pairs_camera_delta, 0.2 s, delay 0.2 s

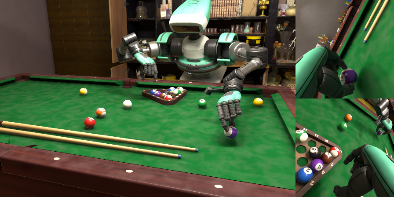R 5 -101 1289, 2 96 29, 80 16 -58, 36, tips 15 12 124, 16 82 126, 7 44 74, -9 41 66, -21 39 60. L 272 99 842, 10 96 -26, 62 15 77, 22, tips 15 -20 124, 16 -70 125, 6 -44 68, -10 -40 60, -21 -40 55. Base. Camera 396, -2 -96 -29

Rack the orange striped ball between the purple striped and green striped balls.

R: position x=+0 y=+0 z=+0 grip=-1 thumb thumb_x=+0 thumb_y=-1 thumb_z=+0 index index_x=+0 index_y=+0 index_z=+0 middle middle_x=+0 middle_y=+0 middle_z=+0 ring ring_x=+0 ring_y=+0 ring_z=+0 little little_x=+0 little_y=+0 little_z=+0 | L: position x=-40 y=-47 z=+70 rotation rx=+0.0 ry=+2.2 rz=+0.5 grip=-15 thumb thumb_x=+1 thumb_y=-15 thumb_z=-3 index index_x=+1 index_y=+14 index_z=-3 middle middle_x=+1 middle_y=+0 middle_z=-4 ring ring_x=+0 ring_y=+0 ring_z=-3 little little_x=+0 little_y=-1 little_z=-2
